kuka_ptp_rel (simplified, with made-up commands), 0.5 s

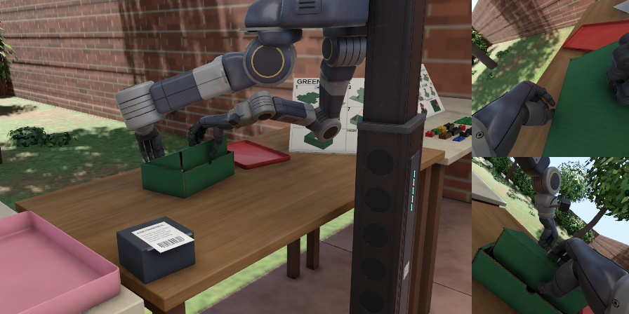R joints 42 32 -103 117 -24 -75 63, 450 -10 896, 44 8 -90, 88 15 44, 53, tips 16 11 125, 21 79 125, 4 79 125, -12 74 122, -28 75 110. L joints 23 72 -91 59 96 -47 -20, 593 24 841, -14 -11 -98, -64 77 0, 0, tips 16 -45 124, 21 -66 125, 4 -49 124, -13 -52 122, -28 -54 109. Torso joints 564. Base. Camera -388 1049 1255, 54 -80 -28, -83 -55 -3

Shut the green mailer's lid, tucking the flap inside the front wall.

R: PTP_REL {A1 -8.98, A2 -0.06, A3 12.64, A4 0.77, A5 14.98, A6 -10.78, A7 -8.03}
R: GRIP(61.6)
R: SET_thumb({thumb_x 0.5, thumb_y -8.2, thumb_z 0.1})
R: SET_index({index_x 0.0, index_y 6.6, index_z 0.2})
R: SET_middle({middle_x -0.2, middle_y 5.5, middle_z -0.6})
R: SET_ring({ring_x -0.1, ring_y 4.7, ring_z 1.0})
R: SET_little({little_x -0.1, little_y 5.4, little_z 0.0})
L: PTP_REL {A1 0.06, A2 0.02, A3 -0.04, A4 0.13, A5 -0.05, A6 0.03, A7 0.09}
L: GRIP(0.5)
L: SET_index({index_x -0.1, index_y 7.3, index_z -0.1})
